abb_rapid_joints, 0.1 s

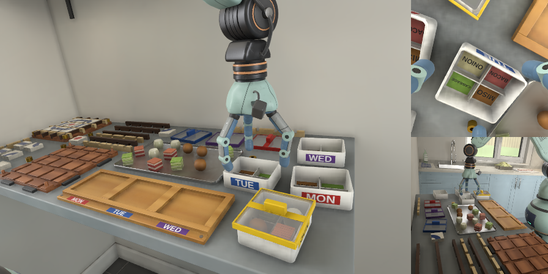R joints 12 26 106 2 42 -115, 454 -100 929, -2 0 -100, -20 98 1, 101, tips 0 -60 147, 50 29 147, -50 29 147. Torso joints 279. Base. Camera 63 -368 1146, 66 67 -34, 68 -73 -11
MoveAbsJ [12.1,25.9,105.8,2.4,41.7,-115.3], vmax, fine, tool0;
g_MoveTo 101.0;
Set_thumb [0.0,-60.5,147.2];
Set_index [49.9,28.6,147.3];
Set_middle [-49.9,28.6,147.3];
Set_torso [279.3];
Set_base [0.0,0.0,0.0];

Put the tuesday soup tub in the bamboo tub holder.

MoveAbsJ [12.1,26.2,105.9,2.4,41.2,-115.5], vmax, fine, tool0;
g_MoveTo 111.2;
Set_thumb [0.0,-63.6,146.7];
Set_index [55.2,31.8,146.5];
Set_middle [-55.2,31.8,146.5];
Set_base [-0.1,0.0,0.0];
